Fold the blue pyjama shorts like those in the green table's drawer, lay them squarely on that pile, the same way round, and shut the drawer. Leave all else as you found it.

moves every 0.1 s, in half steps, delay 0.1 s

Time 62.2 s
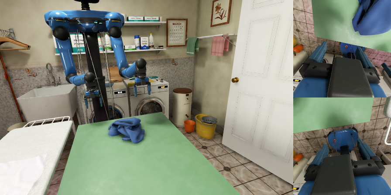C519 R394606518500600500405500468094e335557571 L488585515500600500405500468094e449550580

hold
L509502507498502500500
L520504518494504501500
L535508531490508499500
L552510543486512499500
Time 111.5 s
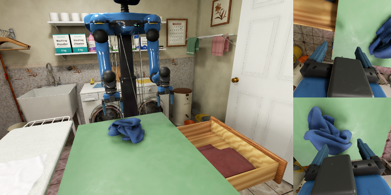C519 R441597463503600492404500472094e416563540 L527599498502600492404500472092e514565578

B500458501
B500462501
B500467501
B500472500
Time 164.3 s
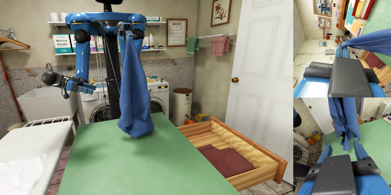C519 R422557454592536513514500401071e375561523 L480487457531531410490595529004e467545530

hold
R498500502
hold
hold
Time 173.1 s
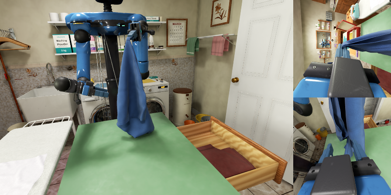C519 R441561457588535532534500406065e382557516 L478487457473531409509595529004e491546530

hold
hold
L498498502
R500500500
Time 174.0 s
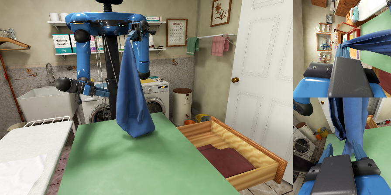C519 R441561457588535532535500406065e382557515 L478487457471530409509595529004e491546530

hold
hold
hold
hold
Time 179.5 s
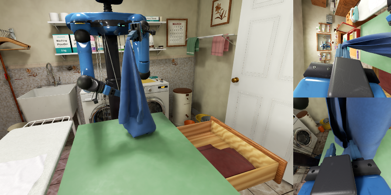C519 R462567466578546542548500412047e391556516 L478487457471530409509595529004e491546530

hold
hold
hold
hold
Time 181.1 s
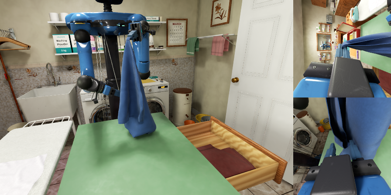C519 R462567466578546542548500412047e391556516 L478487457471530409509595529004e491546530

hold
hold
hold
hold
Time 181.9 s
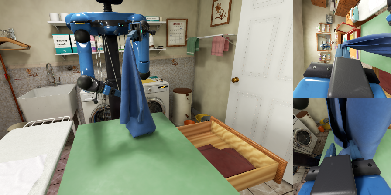C519 R462567466578546542548500412047e391556516 L478487457471530409509595529004e491546530

hold
hold
hold
hold
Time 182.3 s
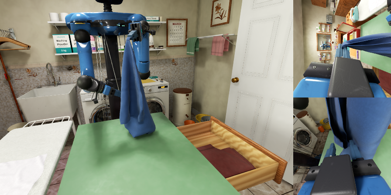C519 R462567466578546542548500412047e391556516 L478487457471530409509595529004e491546530

hold
hold
hold
hold
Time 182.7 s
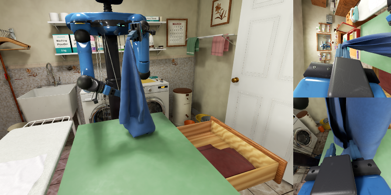C519 R462567466578546542548500412047e391556516 L478487457471530409509595529004e491546530

hold
hold
hold
hold
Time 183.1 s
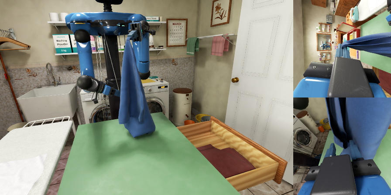C519 R462567466578546542548500412047e391556516 L478487457471530409509595529004e491546530

R498500500500500502510
R500498496
R501498494500500500520
R503500494
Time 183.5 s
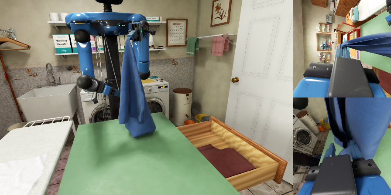C519 R462567465578547542548500412064e392556515 L478487457471530409509595529004e491546530

R503500494
R502500496
hold
hold
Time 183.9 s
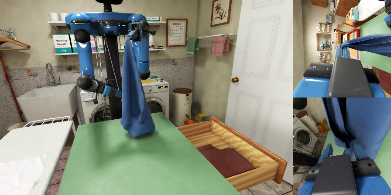C519 R462567464578547542548500412067e392555514 L478487457471530409509595529004e491546530

hold
hold
hold
hold
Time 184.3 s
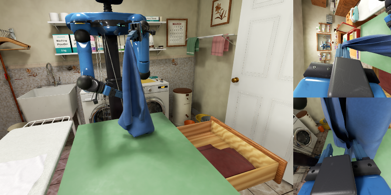C519 R462567464578547542548500412067e392555514 L478487457471530409509595529004e491546530

hold
hold
hold
hold
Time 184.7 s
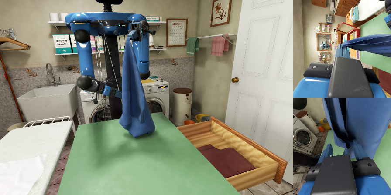C519 R462567464578547542548500412067e392555514 L478487457471530409509595529004e491546530

hold
hold
R500498500
hold
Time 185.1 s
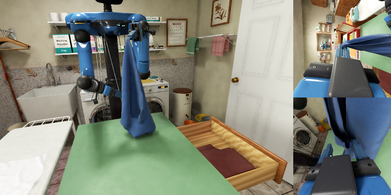C519 R462567464578547542548500412067e392555514 L478487457471530409509595529004e491546530

hold
hold
hold
hold
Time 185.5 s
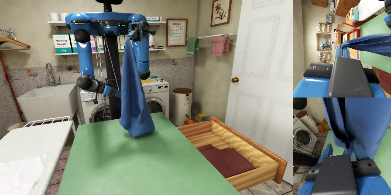C519 R462567464578547542548500412067e392555514 L478487457471530409509595529004e491546530

hold
hold
hold
hold
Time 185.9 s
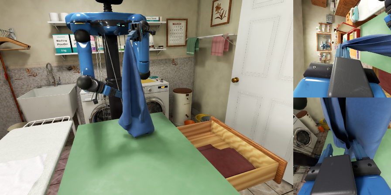C519 R462567464578547542548500412067e392555514 L478487457471530409509595529004e491546530

hold
hold
hold
hold
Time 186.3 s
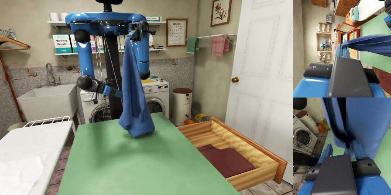C519 R462567464578547542548500412067e392555514 L478487457471530409509595529004e491546530

hold
hold
hold
hold
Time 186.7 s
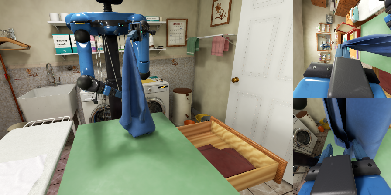C519 R462567464578547542548500412067e392555514 L478487457471530409509595529004e491546530

hold
hold
hold
hold
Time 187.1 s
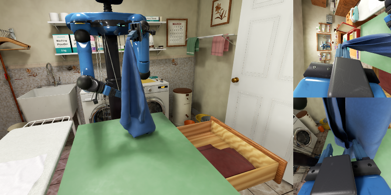C519 R462567464578547542548500412067e392555514 L478487457471530409509595529004e491546530

hold
hold
hold
hold
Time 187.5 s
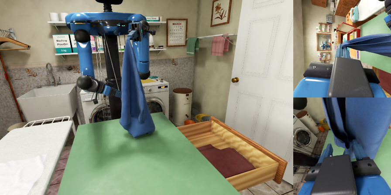C519 R462567464578547542548500412067e392555514 L478487457471530409509595529004e491546530

hold
hold
hold
hold
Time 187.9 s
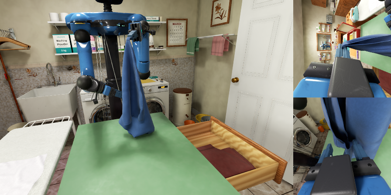C519 R462567464578547542548500412067e392555514 L478487457471530409509595529004e491546530

hold
hold
hold
hold
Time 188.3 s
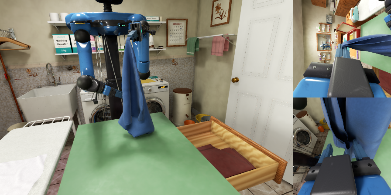C519 R462567464578547542548500412067e392555514 L478487457471530409509595529004e491546530

hold
hold
hold
hold
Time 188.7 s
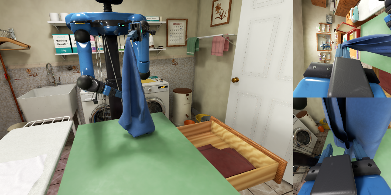C519 R462567464578547542548500412067e392555514 L478487457471530409509595529004e491546530

R500500502 L498498502500504500500
L496498502500508500500
R502500502 L496498502500512500500
R502500502 L496498502500514500500
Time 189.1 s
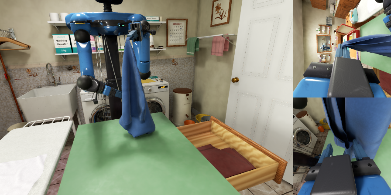C519 R462567464578547542548500412067e392555514 L478487457466531411511595529004e493545530

R502500502 L496498504500516500500
R502500502 L494498505500516502500
R502500502 L494498505500516502500
L492498505500516500500
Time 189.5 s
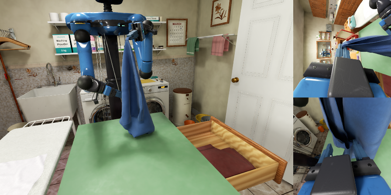C519 R463567464578547542548500412067e392555514 L477487457457531415513595528004e496545530

R500500502 L494498503500514500500
R502502502 L494498503500516500500
L494498505500516500500
R502500502 L497498506500516500500
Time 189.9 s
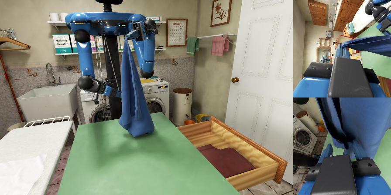C519 R463568464578547542548500412067e392555514 L475487458447531421517595526004e498544529

R502500502 L496500504500516500500
L494498505498514500500
R500500502 L496498504498512502500
R500500502 L496498502500508502500
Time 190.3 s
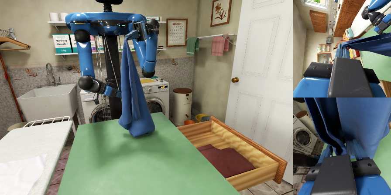C519 R464568465578547542548500412067e392555514 L475487459438531428520595523004e501543529

L498498502500504500500
L498498502500502500500
hold
hold
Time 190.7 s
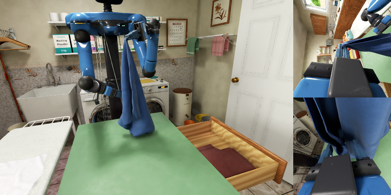C519 R464568465578547542548500412067e392556514 L474487459437531429520595523004e502542529

hold
hold
hold
hold
